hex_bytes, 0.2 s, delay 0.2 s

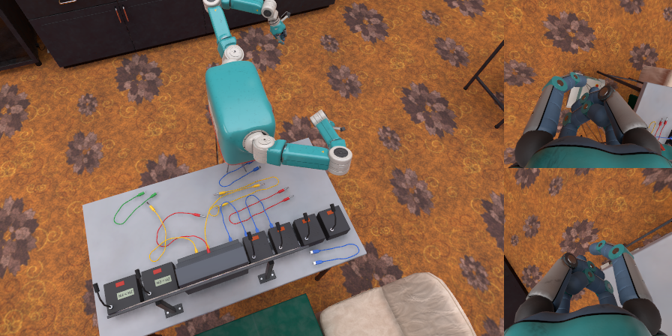R 433 1514 1004, 46 86 20, -79 50 -35, 0, tips 0 18 96, 12 0 123, 0 -16 69, -12 0 123. L 189 1367 1514, 41 91 -6, 90 -42 -14, 0, tips 0 -18 96, 12 0 123, 0 16 69, -12 0 123. Base. Camera 1659, 1 88 47, 100 -1 0

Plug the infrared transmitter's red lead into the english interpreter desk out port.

7FE8077F6800800800FFF8008008008008008008008008008008008007FB7F77F7800800800FFF8008008008008008008008008008008008006418017FF
